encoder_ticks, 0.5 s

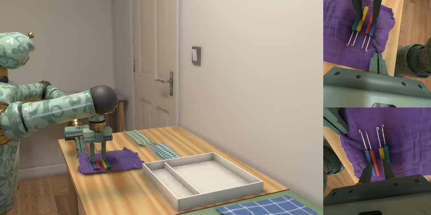R joints 120 13 -108 104 -106 87 -23, 468 -9 34, -1 0 -100, 100 -7 -1, 30. L joints 104 58 -103 131 -101 51 -35, 418 99 24, 0 -61 -79, -100 0 1, 2. Torso joints 168. Base. Camera 189 -1307 521, 39 90 -21, 92 -40 -1
3410,2196,825,3235,839,3035,1781,30,3231,2705,879,3540,897,2625,1646,2,168,0,0,2048

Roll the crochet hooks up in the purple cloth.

3411,2198,829,3265,832,3035,1817,30,3231,2706,879,3540,896,2625,1647,4,168,0,0,2048
